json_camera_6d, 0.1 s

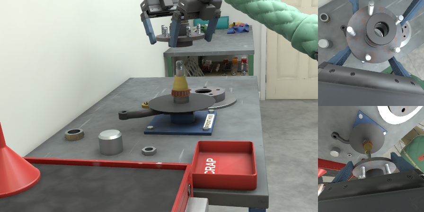R 33 -205 1100, 29 95 -8, 84 -21 49, 110. L 89 -183 1014, -16 78 60, 84 -21 50, 110. Camera 373, -7 -96 -29
{"right": {"position": [0.033, -0.205, 1.100], "rotation": [-0.455, 0.211, 0.865, 0.843, -0.211, 0.495], "gripper": 0.110}, "left": {"position": [0.089, -0.183, 1.014], "rotation": [-0.516, -0.589, 0.622, 0.841, -0.211, 0.498], "gripper": 0.110}}

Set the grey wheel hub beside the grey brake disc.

{"right": {"position": [0.053, -0.209, 1.136], "rotation": [-0.452, 0.230, 0.861, 0.841, -0.210, 0.498], "gripper": 0.110}, "left": {"position": [0.102, -0.191, 1.060], "rotation": [-0.512, -0.609, 0.606, 0.840, -0.208, 0.501], "gripper": 0.110}}
